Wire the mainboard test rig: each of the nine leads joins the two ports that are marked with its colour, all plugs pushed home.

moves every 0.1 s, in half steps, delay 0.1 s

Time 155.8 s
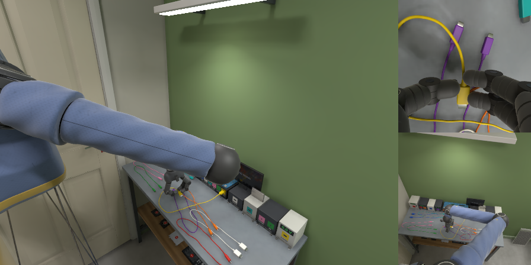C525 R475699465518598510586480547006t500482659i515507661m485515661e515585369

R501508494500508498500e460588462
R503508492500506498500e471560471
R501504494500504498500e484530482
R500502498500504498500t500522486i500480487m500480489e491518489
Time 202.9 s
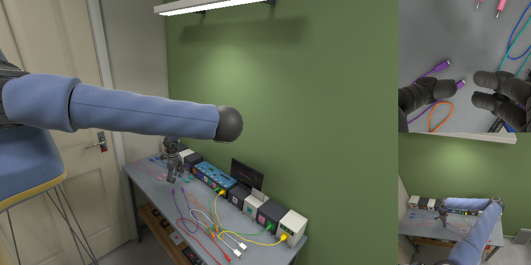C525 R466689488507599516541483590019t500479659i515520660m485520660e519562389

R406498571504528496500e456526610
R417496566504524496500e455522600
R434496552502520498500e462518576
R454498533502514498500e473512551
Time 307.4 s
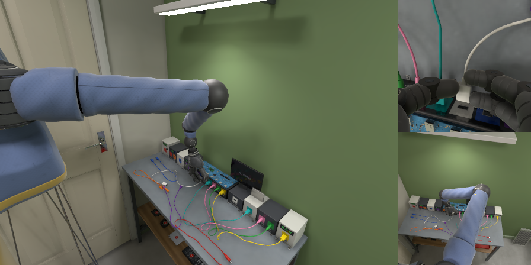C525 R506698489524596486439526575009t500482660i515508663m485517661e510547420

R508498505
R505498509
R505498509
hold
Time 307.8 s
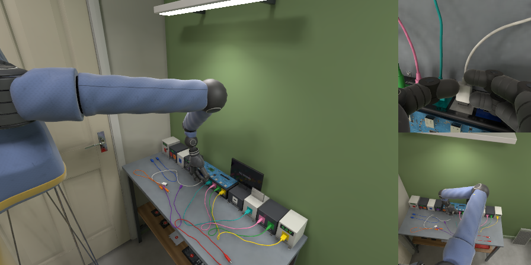C525 R507698490525596485439527574009t500482660i515508664m485517661e509548422

hold
R507498509
R511498511i500477483m500480489
R513498513
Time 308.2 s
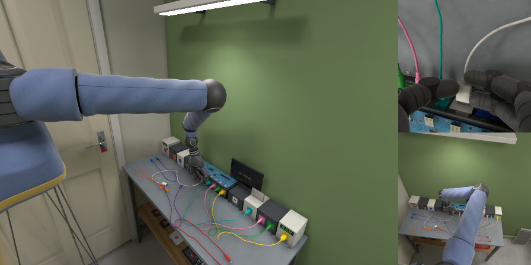C525 R507698491525596485439527574009t500482660i515508664m485517661e509548422

R511498513
R511498511
hold
R511498511
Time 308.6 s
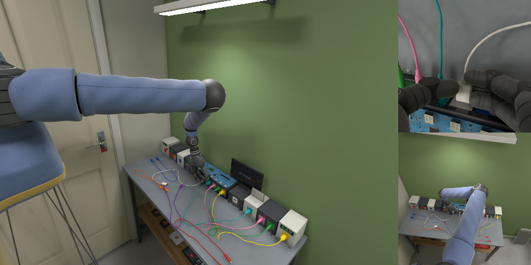C525 R508698491525596485439528574009t500482660i515508664m485517661e509548422

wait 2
R505498507
R500498502i500478485
R498498502500498500500t500518488i500486489m500486492
Rt500505496i500502495m500496497
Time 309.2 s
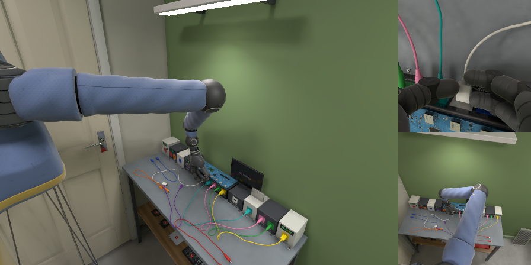C525 R508698491525596485439527574009t500482660i515508664m485517661e509548422

Rt500496499i500513497m500504499
R498496502t500494500i500514497m500505500
Rt500494500m500506501
Rt500497500i500505500m500505501
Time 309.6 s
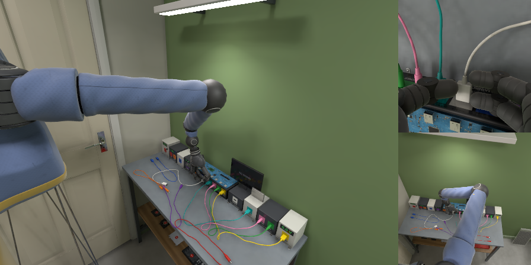C525 R509698492525596485439528574017t500479659i515517660m485519659e509548422

R496496500t500500499
R496494500m500501500
R488480497m500499500
R481466494502500502500e507480489
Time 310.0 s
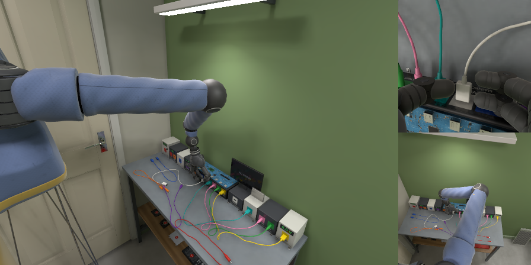C525 R508697491525596485438527574024t500476659i515522660m485524660e509548422

R476464483505500509500e517480468
R468470475509504515500m500499500e526488446
R452480475509518515500e524498446
R437486483507532513500t500497500i500502500m500502500
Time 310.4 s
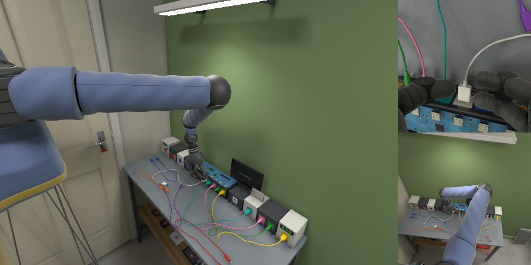C525 R503691488519597488438521575023t500477658i515522660m485523660e513543415

R430492497503544508500
R431494509500550504500t500498500i500502500
R430498513496550502500
R432498511496550502500e485522529
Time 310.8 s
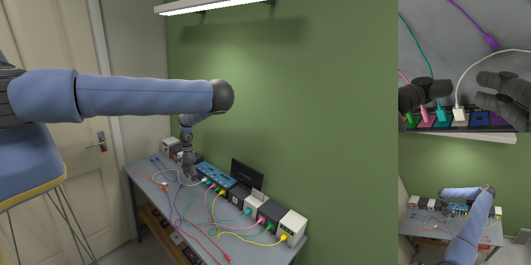C525 R489689487510599488462515591028t500474659i515524660m485524660e514547413

R433498509496550502500
R435496509498550502500
R435498509498550504500e485508529
R435498509498550504500e485498531
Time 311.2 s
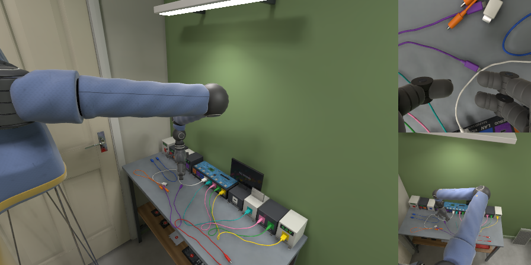C525 R473690489502598483503517598028t500474658i515524660m485524660e510551420

R432496511498550502500e488512521
R433500507498550504500e493530505
R437496510500548504500e496530500
R441496508500544504500
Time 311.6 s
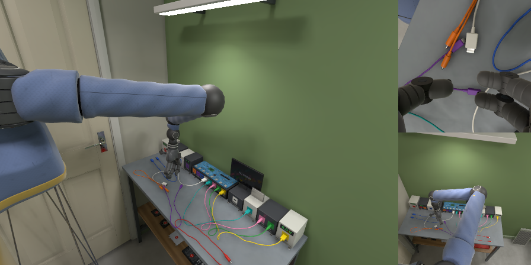C525 R461690491495598482535519592028t500474658i515524660m485524660e508554423

R451498505500534502500
R468498503500524502500
R482498502500514502500
hold
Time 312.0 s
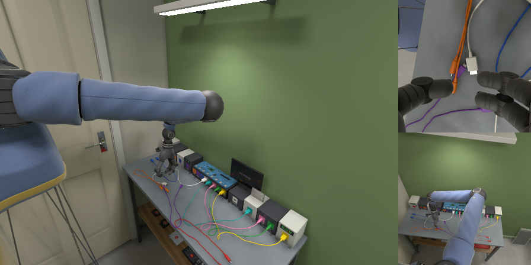C525 R451689493488598484557520579028t500474658i515524660m485524660e508558422

hold
hold
hold
R492510503500490500500
R485526505500480500500
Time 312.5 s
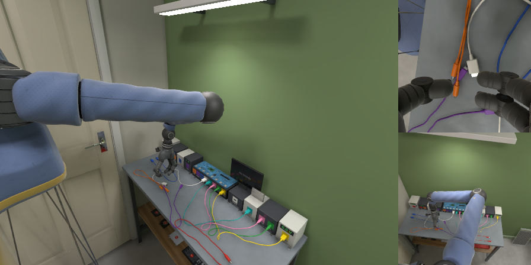C525 R450690493487598484559521578028t500474658i515524660m485524660e508559422

R481542508500470500500
R481550508500466498500e471518543
R483550506500472498500
R488544503500480498500
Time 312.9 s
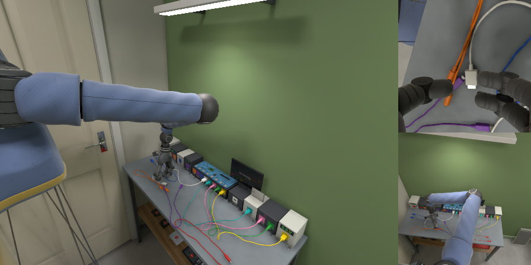C525 R447698495491598481542521588028t500474658i515524660m485524660e503562429

R492536501500490500500
R496526500
R498518500
R498514500
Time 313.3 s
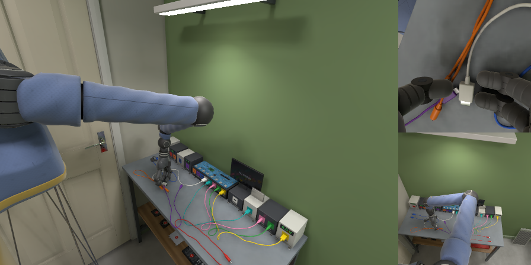C525 R446707495493598480534521592028t500474658i515524660m485524660e499567433

hold
R496506498t500506500i500496501m500496501
hold
Ri500496501
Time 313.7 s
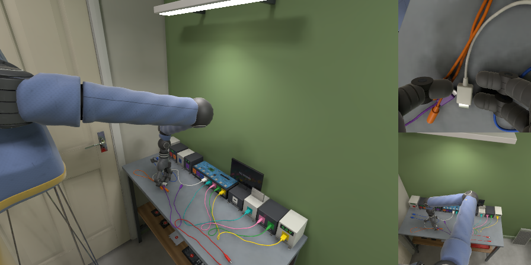C525 R446708495493598481534520592025t500475658i515523659m485523659e499568432

Rt500503500i500496501m500496501
Rt500503500i500496501m500496501
Rt500503500i500495501
Rt500499500i500495500m500501500
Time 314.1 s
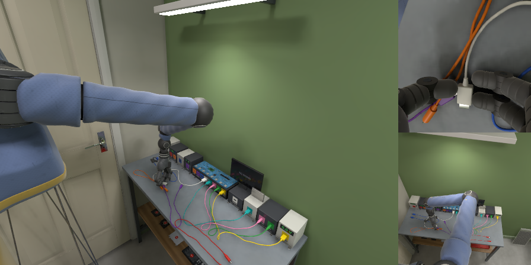C525 R446708496493598481534520592016t500480659i515517660m485520660e499568433

Ri500495500
Ri500494499
Ri500495500m500501501
R496504496i500495500
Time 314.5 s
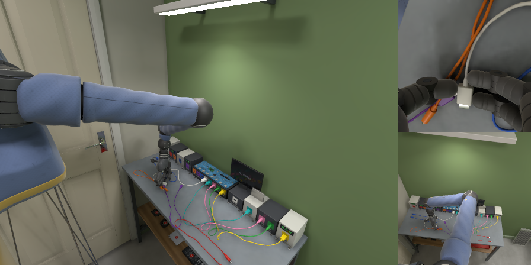C525 R446708495493598481534520592014t500479659i515511660m485521659e499568433

Rt500505498i500498498m500499500
Rt500513493i500492494m500492497
Rt500520489i500486491m500486494
Rt500520488i500483490m500484493
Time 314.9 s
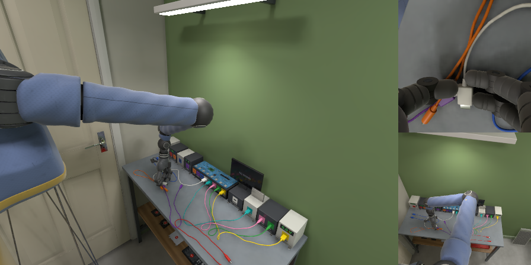C525 R446708495493598481534520592011t500481658i515510660m485521659e499568432

Ri500483489
Rt500519489i500482489m500484493
Rt500519488i500482488m500483493
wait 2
R496494496
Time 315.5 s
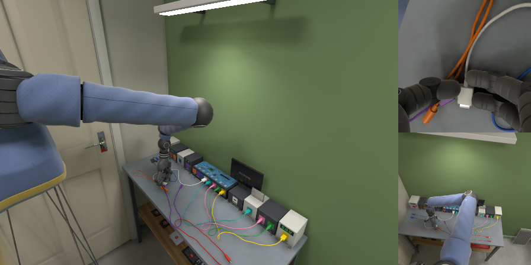C525 R446708495493598481534520592009t500483657i515510661m485520659e499568433

R496484496
R496470498500498500500e506480499
R496456498502494498500t500520488i500481488m500482492e508468501
R496436500504486498500e512456497
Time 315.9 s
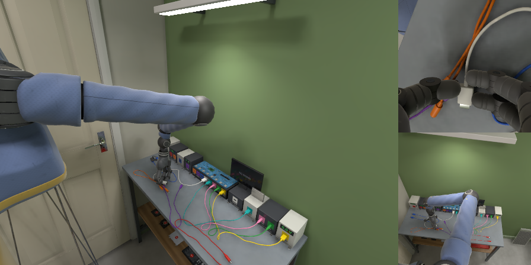C525 R446703495494598482532519593009t500484658i515510662m485520660e501563432

R498420498506478499500e517446492
R502412496508474499500t500520487i500480487m500481491e520440486
R509414489508472499500e522438478
R533426475506470499500
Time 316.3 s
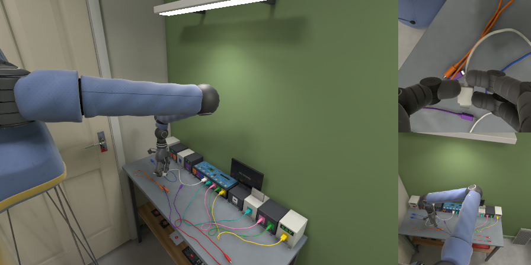C525 R446687494498599486517514598009t500484658i515510662m485520660e504554430

R556444460502468498500
R578470448500470498500
R587490441498474496500e533474433
R591500437496476496500e529476437
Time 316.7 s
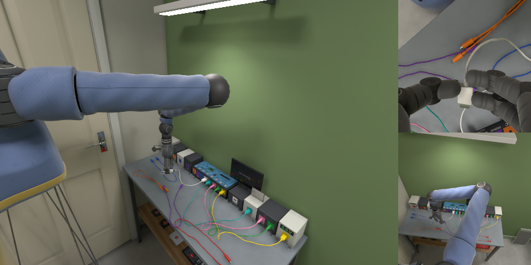C525 R461678485502599489495511599009t500484658i515510662m485520660e511543418

R591502437494476495500e527480434
R591502439496476496500e525486432
R589502439496476496500e523488430
R591502437498476496500e521482430
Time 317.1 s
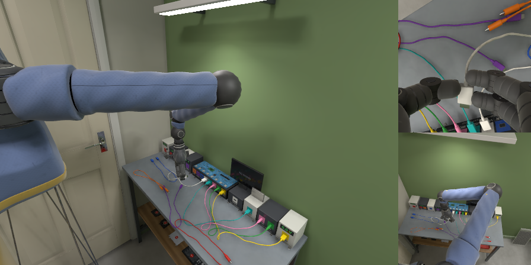C525 R481679472507599487477514596009t500484658i515510662m485520660e518538403

R591500439498476496500
R591500437498476496500
R591500439498476496500
R591502437498476496500e513492429
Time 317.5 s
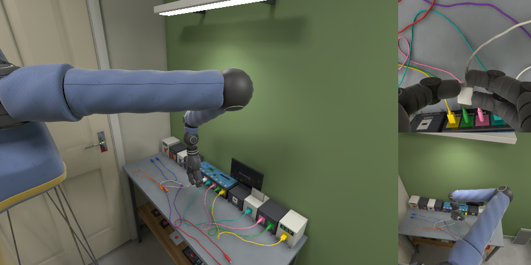C525 R502679458511599488460516590009t500484658i515510662m485520660e522534387

R591500439499476494500e512494427
R591500439499478494500e509518410
R587506441499478494500
R580514450498480496500
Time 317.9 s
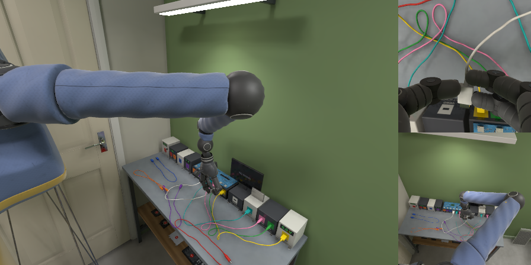C525 R522681444516598489445518582009t500484658i515510662m485520660e525534369

R572522467500484496500e501524452
R552538485500490496500e499548472
R534546502500494496500e498546500
R523552512e498538522
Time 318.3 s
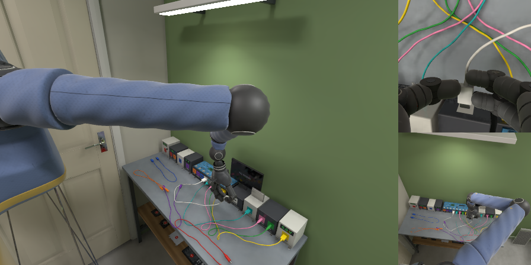C525 R537687438519598490437520575009t500484658i515510662m485520660e525540358

R516548518e497534528
R514532518e498526524
R514514516e498516518
R507504509e499510510
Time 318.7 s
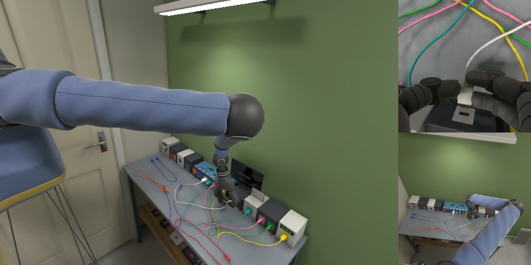C525 R541697442520598490437520575009t500484658i515510662m485520660e525546363

Re500502504
hold
hold
R500496502500500502500
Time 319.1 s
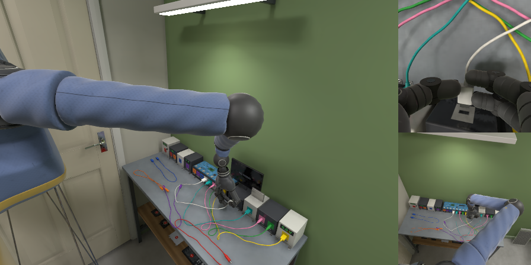C525 R542697442520598491437520575009t500484658i515510662m485520660e524546364

R504498504497500506500
R507498507495498508500
R507498507495498508500
R505498507497500508500
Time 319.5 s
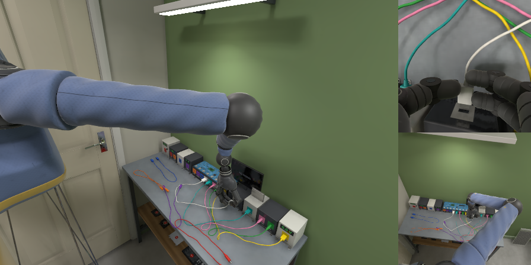C525 R543698443516598489435519574009t500484658i515510662m485520660e524547366

R506498505498500504500
R506496505
R505496507
R505496507500500500500
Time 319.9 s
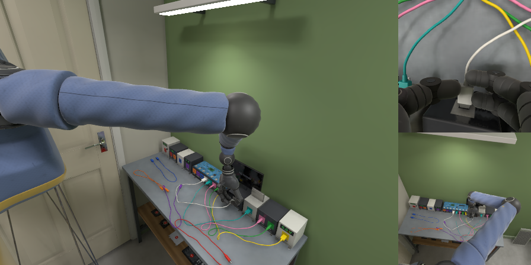C525 R545698445513598487435518574009t500484659i515510662m485520660e524547369

R505496507t500519487i500481487m500483491
R505496507t500521486i500479486m500481490
hold
hold
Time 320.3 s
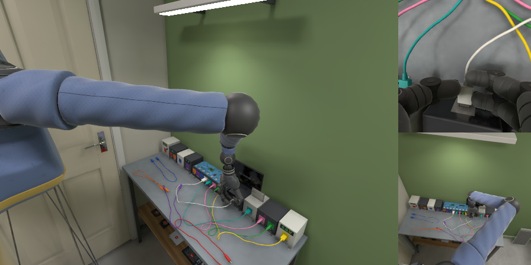C525 R546698445513598487435518574009t500484659i515510662m485520660e524547370

R506498503504500502500
R508498503508500505500
R506498503509502507500
R504500504511502509500
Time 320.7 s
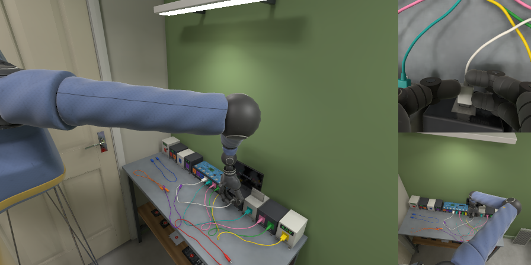C525 R546698445510599490434514574009t500484659i515510663m485520660e524548368

R503498508504500504500
R501494510494500495500
R501494512487500487500
R503494510484500484500
